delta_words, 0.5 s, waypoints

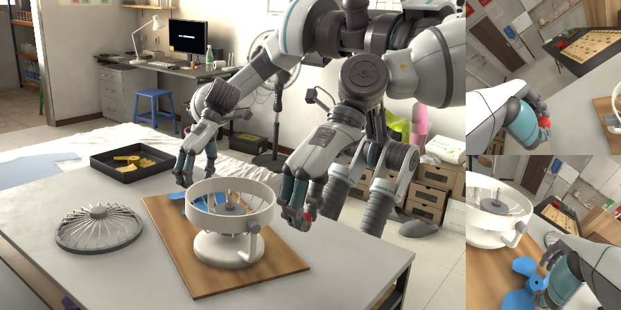R -86 496 1100, 0 100 -1, -69 -1 -73, 54, tips 21 21 153, 33 95 154, 9 95 154. L 134 361 656, 0 100 -1, 67 1 75, 16, tips 21 -38 152, 33 -75 154, 9 -75 153. Camera 586, 1 36 93, 100 -3 0

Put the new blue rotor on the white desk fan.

R left 2 down 37 near 1 tipaway 0 close 5t500502500i500498500m499498500 L right 0 close 15t501480493i498512496m499510495
